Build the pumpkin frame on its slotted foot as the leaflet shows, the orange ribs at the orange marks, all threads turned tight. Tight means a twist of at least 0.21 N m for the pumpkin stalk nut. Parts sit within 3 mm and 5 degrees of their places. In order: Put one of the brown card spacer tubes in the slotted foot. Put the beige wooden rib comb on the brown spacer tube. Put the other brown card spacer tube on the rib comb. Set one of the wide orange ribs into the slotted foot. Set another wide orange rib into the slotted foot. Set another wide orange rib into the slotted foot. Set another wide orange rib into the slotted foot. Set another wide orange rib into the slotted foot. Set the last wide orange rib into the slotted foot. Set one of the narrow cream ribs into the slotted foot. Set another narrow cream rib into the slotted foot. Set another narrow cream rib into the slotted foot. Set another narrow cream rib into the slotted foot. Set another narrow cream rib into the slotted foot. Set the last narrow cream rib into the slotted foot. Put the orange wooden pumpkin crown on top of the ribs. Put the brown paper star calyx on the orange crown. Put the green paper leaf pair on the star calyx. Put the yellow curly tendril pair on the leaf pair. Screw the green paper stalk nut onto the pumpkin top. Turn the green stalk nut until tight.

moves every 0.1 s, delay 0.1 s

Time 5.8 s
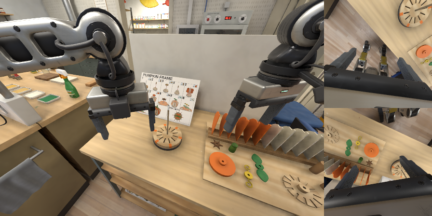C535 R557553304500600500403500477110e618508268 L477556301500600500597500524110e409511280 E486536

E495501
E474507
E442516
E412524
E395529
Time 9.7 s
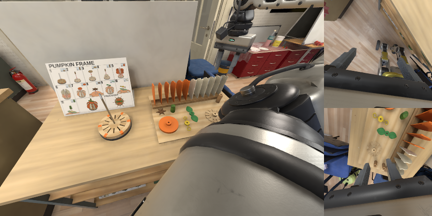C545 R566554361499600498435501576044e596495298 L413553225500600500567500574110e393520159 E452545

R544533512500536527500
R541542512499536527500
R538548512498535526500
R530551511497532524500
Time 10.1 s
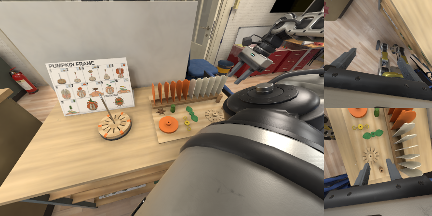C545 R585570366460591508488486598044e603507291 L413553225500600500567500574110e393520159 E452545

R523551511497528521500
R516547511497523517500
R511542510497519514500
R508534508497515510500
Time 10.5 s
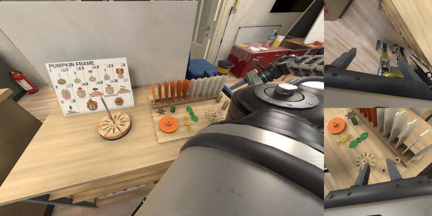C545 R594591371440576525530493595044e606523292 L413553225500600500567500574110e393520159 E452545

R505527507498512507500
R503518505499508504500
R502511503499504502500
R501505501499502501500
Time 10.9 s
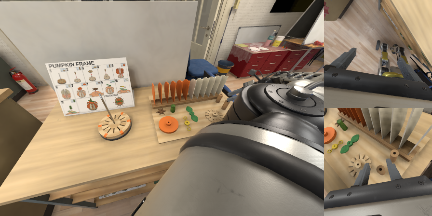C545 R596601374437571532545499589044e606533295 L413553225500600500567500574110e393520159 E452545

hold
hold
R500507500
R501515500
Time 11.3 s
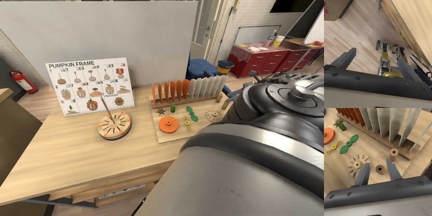C545 R596602374437571533546500589044e606534295 L413553225500600500567500574110e393520159 E452545

R501520500
R500521500
R500518500
R500513500
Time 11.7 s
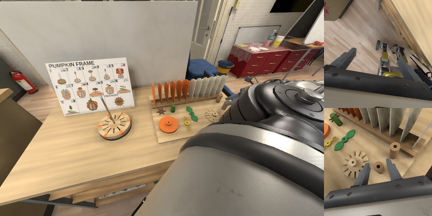C545 R596611374437571533546500589044e605538298 L413553225500600500567500574110e393520159 E452545

R500507500
hold
hold
hold
R500500500500500500460
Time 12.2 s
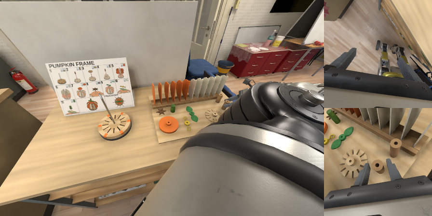C545 R596614374437571533546500589044e604541299 L413553225500600500567500574110e393520159 E452545

R500500500500500500460
R500500500500500500476
hold
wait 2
R499491500
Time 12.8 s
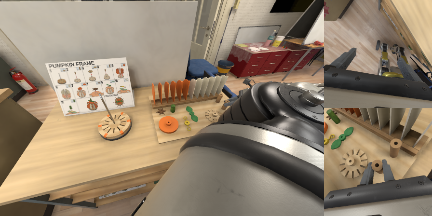C545 R596614374437571533546500589023e604541299 L413553225500600500567500574110e393520159 E452545

R496482499
R485477496
R472474493500499500500
R458473490500497500500
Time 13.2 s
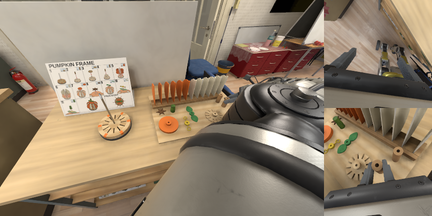C545 R592606373438571533546500589023e606535295 L413553225500600500567500574110e393520159 E452545

R447474488500495500500e504479482
R442476487500492501500e501480489
R441477486500490501500e499481498
R440478485500488501500e498484502
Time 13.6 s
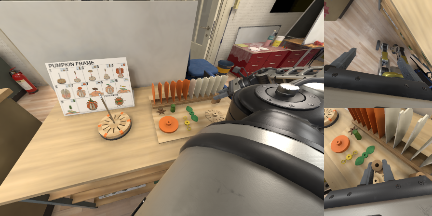C545 R566593367435571525536500593023e607522289 L413553225500600500567500574110e393520159 E452545

R441478485500487501500e497487507
R441480485500486500500e496489511
R440480485500486500500
R440479485500486501500
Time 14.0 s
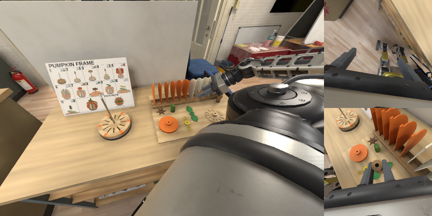C545 R543585362431571514519500598023e606518292 L413553225500600500567500574110e393520159 E452545

R441479485500486501500
R441479485500486500500
R441479485500486500500
R442479485500486501500
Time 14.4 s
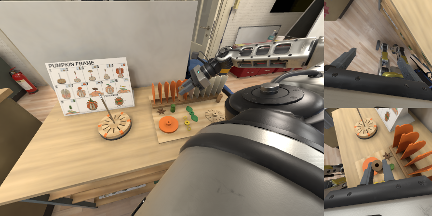C545 R517576355430571499498500600023e602516302 L413553225500600500567500574110e393520159 E452545

R442479485500486501500
R442479485500486500500
R442479485500486500500
R442480486500487501500
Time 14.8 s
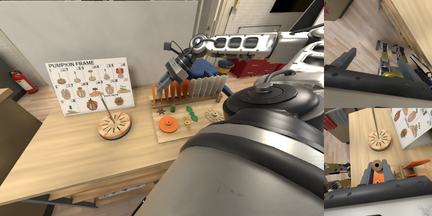C545 R491567348432571484477500597023e593520319 L413553225500600500567500574110e393520159 E452545

R442479486500487501500
R442479486500488500500e446528540
R442480486500490500500
R444481486500493500500
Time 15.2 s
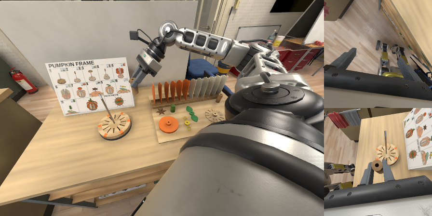C545 R466558342436571471459500591023e572534338 L413553225500600500567500574110e393520159 E452545

R448484487500496501500
R456488490500498501500
R465493492 L500500500
R477498495500499500500
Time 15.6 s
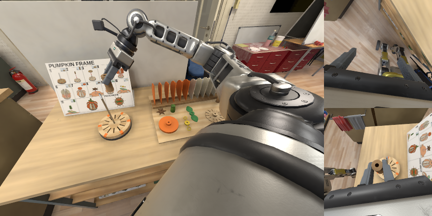C545 R445552337438571467453501588023e548538347 L413553225500600500567500574110e393520159 E452545

R486502497
R494503499
hold
hold
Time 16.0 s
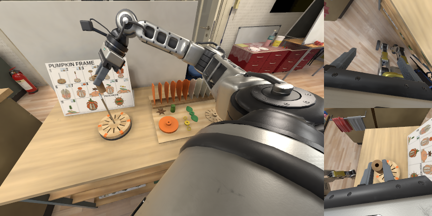C545 R439553336438571466453501588023e541538348 L413553225500600500567500574110e393520159 E452545

hold
R494498502
R488497504
R485502505
R486507505500501501500
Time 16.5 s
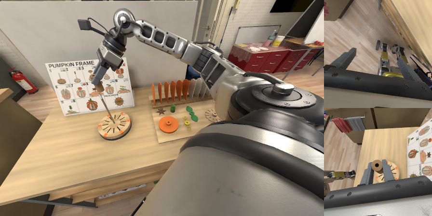C545 R437552337438571466453501588023e538538348 L413553225500600500567500574110e393520159 E452545

R491510504
R497510502
R500506500
hold
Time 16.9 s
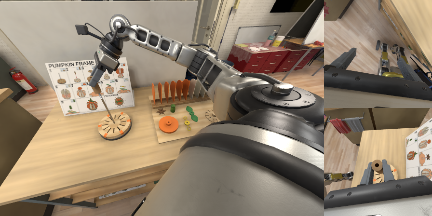C545 R433555339437570467453500588023e535540348 L413553225500600500567500574110e393520159 E452545

hold
hold
R500502500
R500504501
R500506501
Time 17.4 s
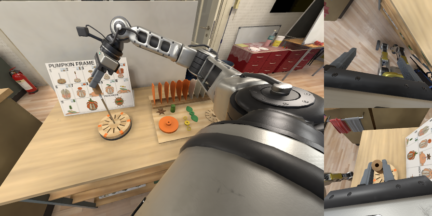C545 R433556338437570467453500588023e535540348 L413553225500600500567500574110e393520159 E452545

R500506500
R500505500500499500500
R500505499500499499500
R500504499
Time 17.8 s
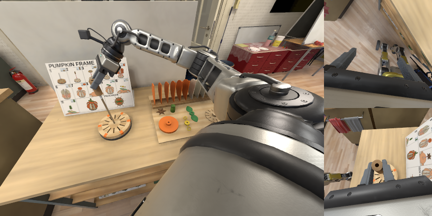C545 R433558339437570467453500588023e536541348 L413553225500600500567500574110e393520159 E452545

hold
hold
R500509499
R500519499
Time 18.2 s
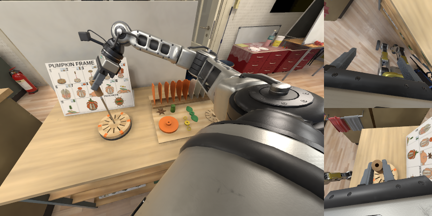C545 R433559339438571467453500588023e535541347 L413553225500600500567500574110e393520159 E452545

R500528499
R500531499e506509498
R500533499
R500534499
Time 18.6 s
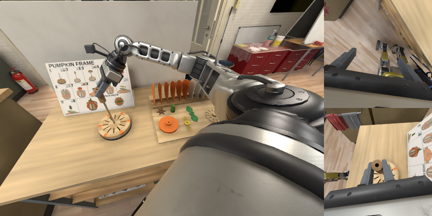C545 R433570339438571467453500588023e537545347 L413553225500600500567500574110e393520159 E452545

R500533499
R500533499
R500533499
R500533499
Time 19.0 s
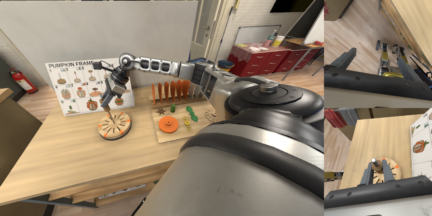C545 R433584339438571467453500588023e538550346 L413553225500600500567500574110e393520159 E452545

R500533499
R500533499
R500531499
R500528499
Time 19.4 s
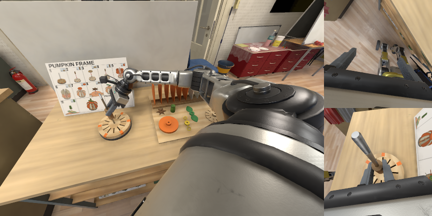C545 R433598339438571467453500588023e538555344 L413553225500600500567500574110e393520159 E452545

R500521499
R500514499
R500507499
hold
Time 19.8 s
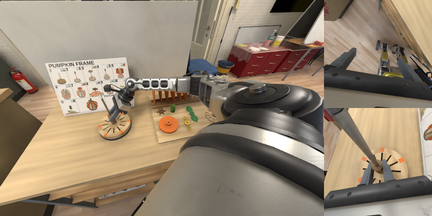C545 R433607339438571467453500588023e537559342 L413553225500600500567500574110e393520159 E452545

hold
R500500499500500500513
hold
hold
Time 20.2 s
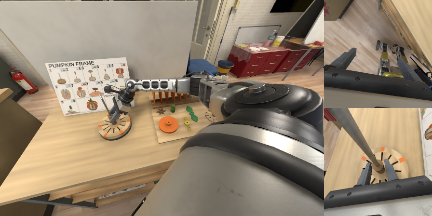C545 R433608339438571466453500588036e537559342 L413553225500600500567500574110e393520159 E452545

hold
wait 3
R505492502
R510483505
R516471509
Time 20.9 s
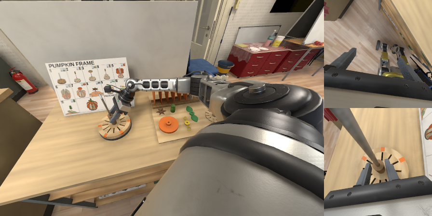C545 R434607339438571467453500588036e538559342 L413553225500600500567500574110e394520159 E452545

R521461512
R526453515500502499500
R530449516500504498500
R532449517500507498500
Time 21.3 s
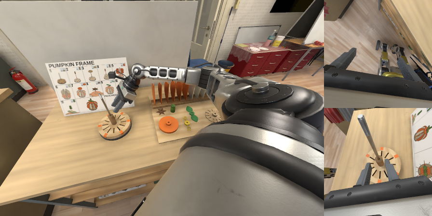C545 R443591344437571468454500589036e547551344 L413553225500600500567500574110e393520159 E452545

R535452517501509498500
R543460516501511497500
R551470516501513497500
R557485513501513497500
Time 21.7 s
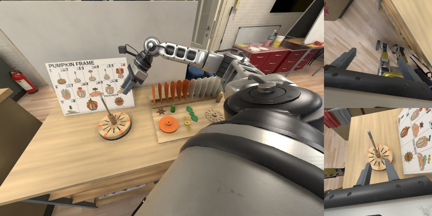C545 R459570351436574477467500594036e562540342 L413553225500600500567500574110e394520159 E452545

R561498510501513496510
R561509507500514496500
R561518505500514496500e543469459
R560523503500514496500e536472457
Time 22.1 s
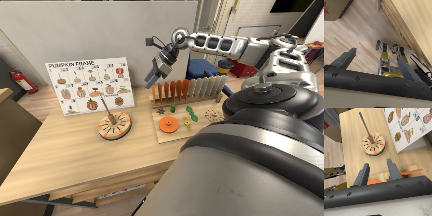C545 R485568356437577492487500599046e584527329 L413553225500600500567500574110e393520159 E452545

R559525503500514496500e529475458
R559527502499514496500
R559526502499514496500
R559526502499514496500
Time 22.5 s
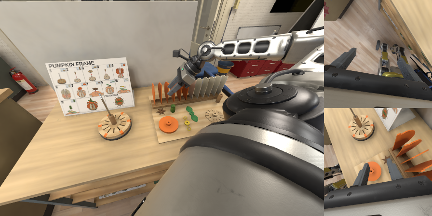C545 R511578357441580505509500600046e598516311 L413553225500600500567500574110e393520159 E452545

R559526502499514496500
R559526503499514495500
R560526502499513495500
R560527502499511496500e508506479
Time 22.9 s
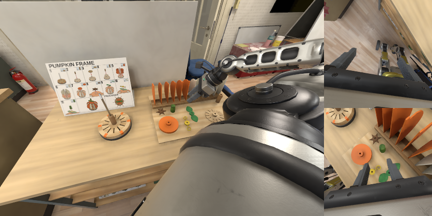C545 R537590358448584516530501595046e602510297 L413553225500600500567500574110e393520159 E452545

R558527502499510497500
R554526501499507498500
R550525500500505499500
R541523500500503499500
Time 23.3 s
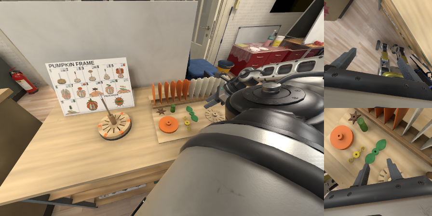C545 R562601359454586522543500590046e606515289 L413553225500600500567500574110e393520159 E452545

R531520500
R518516501
R509512501
R503506500
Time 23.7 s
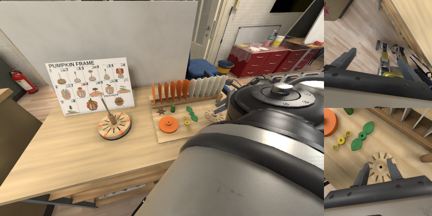C545 R576610359455586523546500589046e607521287 L413553225500600500567500574110e393520159 E452545

hold
hold
R500510499500501499500
R500519499
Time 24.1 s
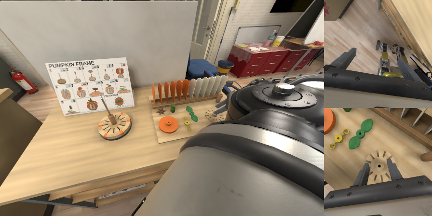C545 R577612359455587523546500589046e607522288 L413553225500600500567500574110e393520159 E452545

R500520500
R500516501
R500509500
hold
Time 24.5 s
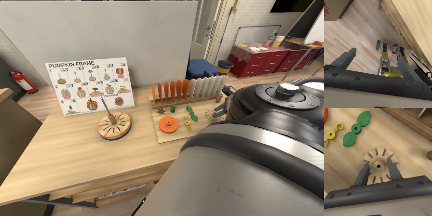C545 R577620358456587523546500589046e607526290 L413553225500600500567500574110e393520159 E452545

hold
hold
R501500500500500500460
R501500500500500500460
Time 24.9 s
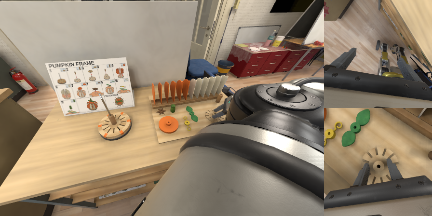C545 R577620358456587523547500589044e607526290 L413553225500600500567500574110e393520159 E452545

R500500500500500500471
hold
hold
hold
R499491500
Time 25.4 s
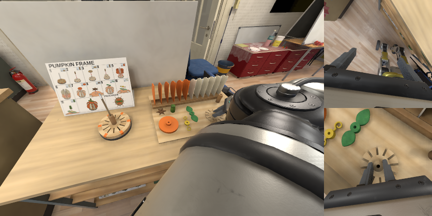C545 R577620358456587523546500589025e607526290 L413553225500600500567500574110e393520159 E452545

R496480501
R484473503e499485498
R470471507500499500500
R455471510500497501500
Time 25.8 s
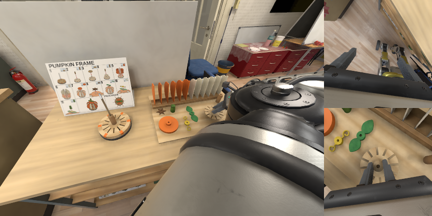C545 R572611360456587523546499589025e607522289 L413553225500600500567500574110e393520159 E452545

R445473511500495501500
R440474508500492500500
R438475504500490500500
R438475499500489500500e490497523
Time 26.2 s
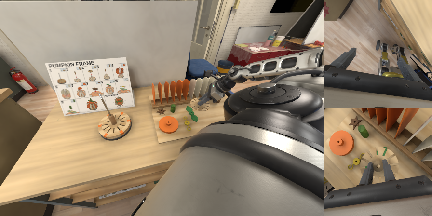C545 R548599363455587519538500593025e603513298 L413553225500600500567500574110e393520159 E452545

R438475495500488501500
R439475492500487501500
R440475490500487500500
R440475488500487500500
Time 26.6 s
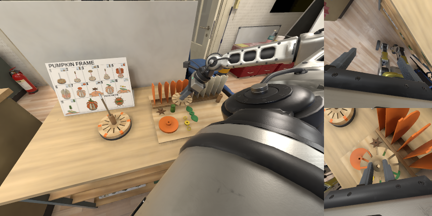C545 R521588361452587510520500598025e598513309 L413553225500600500567500574110e393520159 E452545

R440475486500487500500
R440475485500487501500
R440475484500487501500
R441475484500487500500
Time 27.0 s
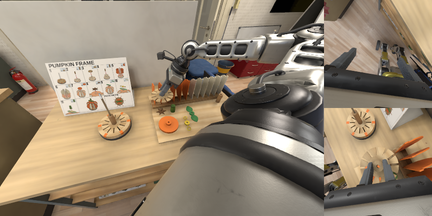C545 R495577355451587500500500600025e589522323 L413553225500600500567500574110e393520159 E452545

R441475485500487500500
R440475485500487500500e439528536
R440475485500488500500
R440475484501489501500
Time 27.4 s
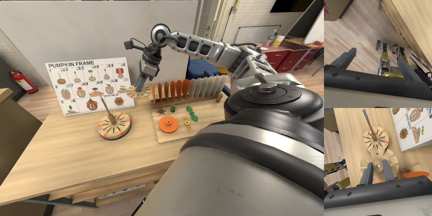C545 R469566348452587490481500598025e567537340 L413553225500600500567500574110e393520159 E452545

R441478484500491501500
R444483486500494500500
R449489487500496500500
R460500490
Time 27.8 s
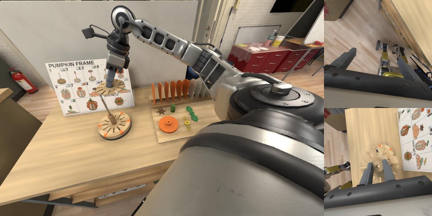C545 R444558342454587485469500595025e538539348 L413553225500600500567500574110e393520159 E452545

R472509493
R486514497
R496513499
R500508500
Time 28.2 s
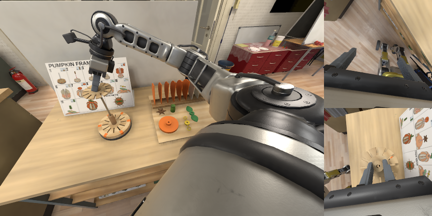C545 R433562339454587484468500595025e526540347 L413553225500600500567500574110e393520159 E452545

hold
hold
hold
R501501500
hold
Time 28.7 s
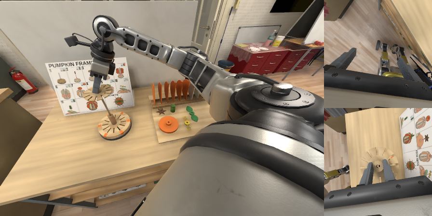C545 R433563339453587484468500595025e526541347 L413553225500600500567500574110e393520159 E452545

R500502500500499501500
R500504500
R500505500500500500500
R500506500
